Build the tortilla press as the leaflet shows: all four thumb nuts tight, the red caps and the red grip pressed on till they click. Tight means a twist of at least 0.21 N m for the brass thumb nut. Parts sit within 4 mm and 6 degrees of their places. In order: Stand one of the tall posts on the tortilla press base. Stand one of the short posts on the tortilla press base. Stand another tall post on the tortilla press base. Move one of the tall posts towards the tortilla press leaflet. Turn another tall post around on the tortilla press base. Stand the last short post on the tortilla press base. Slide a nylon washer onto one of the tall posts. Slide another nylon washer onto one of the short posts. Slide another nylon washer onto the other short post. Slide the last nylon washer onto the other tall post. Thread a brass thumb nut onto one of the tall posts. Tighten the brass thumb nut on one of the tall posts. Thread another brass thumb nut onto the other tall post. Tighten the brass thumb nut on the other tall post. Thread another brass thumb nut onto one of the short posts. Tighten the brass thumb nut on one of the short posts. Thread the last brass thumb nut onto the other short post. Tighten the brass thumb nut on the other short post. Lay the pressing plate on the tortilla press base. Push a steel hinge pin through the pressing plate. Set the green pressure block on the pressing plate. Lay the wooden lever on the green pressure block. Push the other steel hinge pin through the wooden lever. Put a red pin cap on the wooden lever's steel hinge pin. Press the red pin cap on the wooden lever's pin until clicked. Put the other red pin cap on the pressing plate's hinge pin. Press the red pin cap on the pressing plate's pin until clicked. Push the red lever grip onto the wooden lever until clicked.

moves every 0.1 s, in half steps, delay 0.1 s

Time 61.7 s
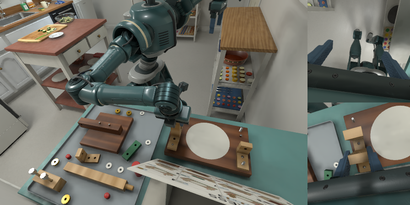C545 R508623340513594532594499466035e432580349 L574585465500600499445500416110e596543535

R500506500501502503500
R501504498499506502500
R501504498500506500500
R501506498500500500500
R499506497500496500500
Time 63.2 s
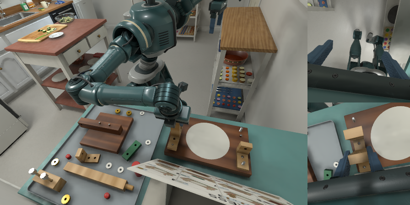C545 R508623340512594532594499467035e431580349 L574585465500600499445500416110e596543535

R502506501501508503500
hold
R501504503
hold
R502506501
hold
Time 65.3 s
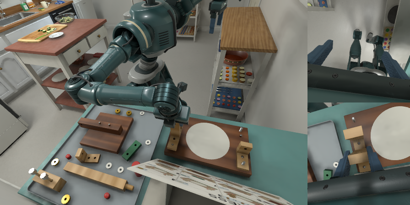C545 R508623340513594532594499467035e431580349 L574585465500600499445500416110e596543535

R500506504501508503500
hold
R497504505
R499506506
R502506505
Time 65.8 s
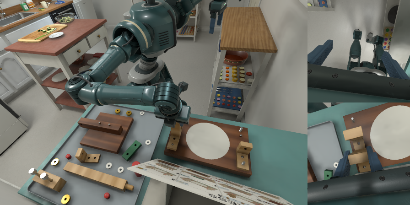C545 R508623340513594531594499465035e431580349 L574585465500600499445500416110e596543535

hold
hold
R502504505
R503504504
R504504502
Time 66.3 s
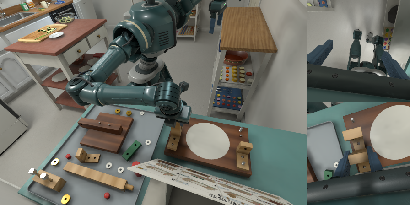C545 R508623340512594531593500464035e432581349 L574585465500600499445500416110e596543535

R502506501
R503504499
R501504498501498498500
R501506498501494498500
hold
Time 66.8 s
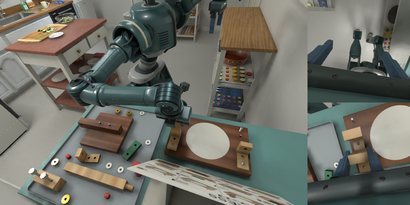C545 R509623340512594532594500466035e433581349 L574585465500600499445500416110e596543535

R501506498
hold
hold
R501480498500502500500
R501462498
R500470500
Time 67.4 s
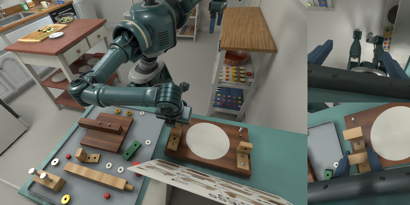C545 R509620340512594533594500465035e433581348 L574585465500600499445500416110e596544535

R500490500498500499500
hold
hold
hold
R498502499503498499500
R496506500508496497500
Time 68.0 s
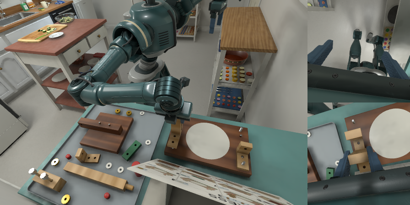C545 R509618340512594532594500466035e433581348 L574585465500600499445500416110e596543535

R496510500
R498512499
R500512500
R500512500
R500512500
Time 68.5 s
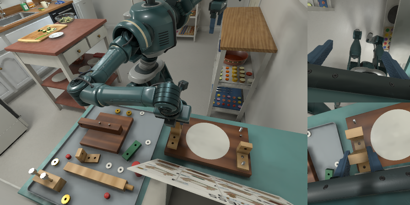C545 R508621340513593536594500467035e432581349 L574585465500600499445500416110e596543535

R500510500
R500510500
R500510500
R500512500
R500516500
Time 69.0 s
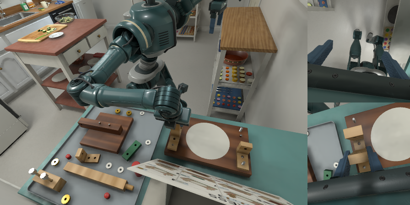C545 R508623340513593535594500467035e432581349 L574585465500600499445500416110e596543535

R501520498
R501502498
hold
hold
hold
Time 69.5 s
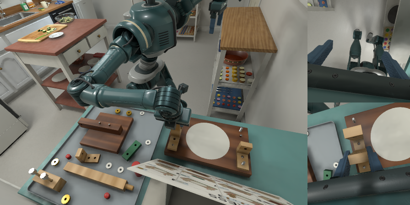C545 R508623340513593536594500467035e432581349 L574585465500600499445500416110e596544535

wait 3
R500498500
R500496500
R500496500
hold
hold
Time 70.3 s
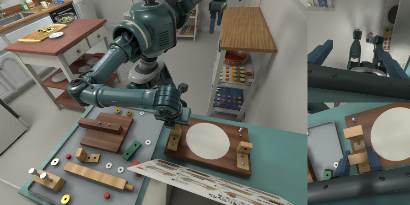C545 R508622340513593536594500467035e432581349 L574585465500600499445500416110e596543535

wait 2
R499500502503498499500
R499502502
R502508501
R502512501
R501514503
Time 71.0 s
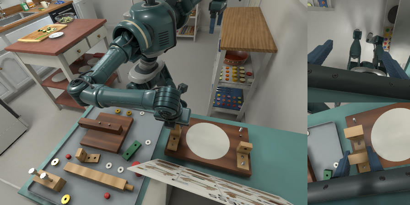C545 R508623340512592536595500468035e433581349 L574585465500600499445500416110e596543535

R500518500
R500524500
R501502498500500500500
hold
R500502500
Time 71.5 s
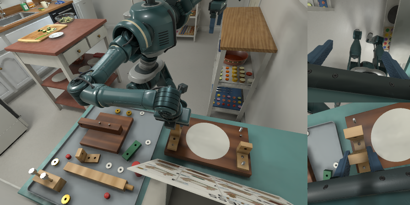C545 R508623340513592536595500468035e433581349 L574585465500600499445500416110e596544535

hold
hold
hold
R500498500
R499496502
hold
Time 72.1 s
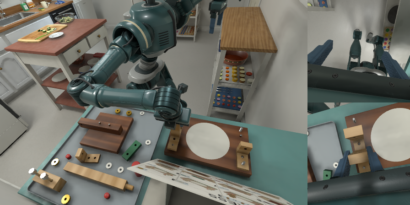C545 R508623340513592536595500468035e432581349 L574585465500600499445500416110e596544535

hold
hold
R502498501
R502500501502500501500
R502502501
R502508501
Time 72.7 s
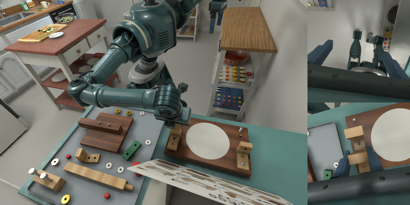C545 R508623340512592536595500468035e433582349 L574585465500600499445500416110e596543535

R501512503
R499512502
R499518502
R499522502
R501500498
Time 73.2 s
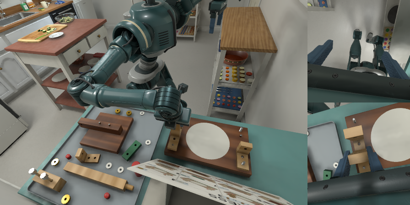C545 R508623340513592536595500468035e433581349 L574585465501600499445500416110e596543535

R500500500
hold
hold
hold
hold
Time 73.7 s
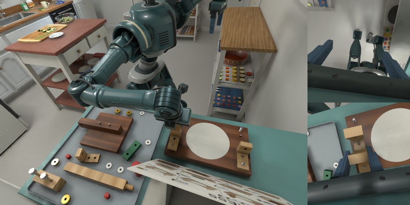C545 R508623340512592537595500468035e433582349 L574585465500600499445500416110e596544535

R501498503
R501496503
hold
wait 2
R500480500
R500464500500500500500
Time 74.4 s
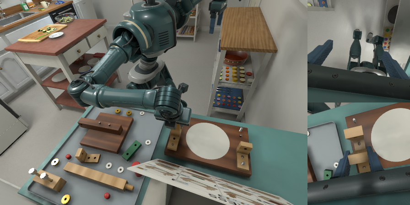C545 R508622340512592536595500468035e433581349 L574585465500600499445500416110e596543535

R501464503
R504472502
R525484499
R553496497
R572500498
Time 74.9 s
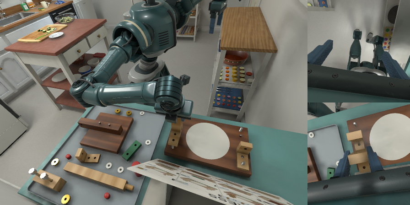C545 R512615340512592536595500468035e440585346 L573585465501600499445500416110e596543535

R581504498501500498500
R577520498
R563538498
R538544499
R513538500
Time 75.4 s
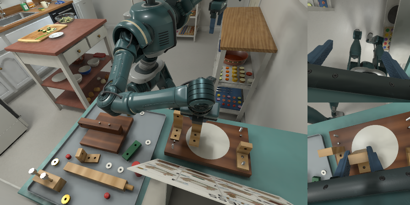C545 R531621340513592537595500468035e457593344 L574585465500600499445500416110e596543535

R500522500
R498506499
hold
hold
R500502500
R500508500
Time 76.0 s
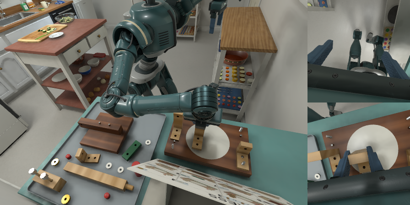C545 R532625340513592537595500468035e457594344 L574585465500600499445500416110e596543535

R500512500
R500512500
R500508500
R500500500
hold
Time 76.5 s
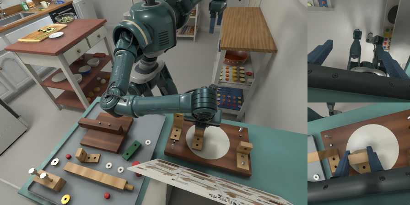C545 R532626340513592537595500468035e457594344 L574585465501600499445500416110e596543535

hold
hold
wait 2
R500500500500500500510
R500500500500500500508
hold
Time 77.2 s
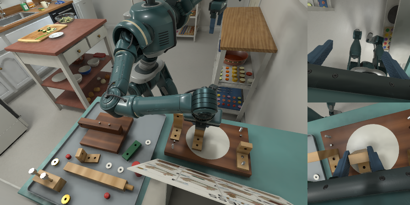C545 R532626340513592537595500468045e457594344 L574585465500600499445500416110e596543535

hold
R498486495
R495462488
R494434486e508472493
R495410488e510450489
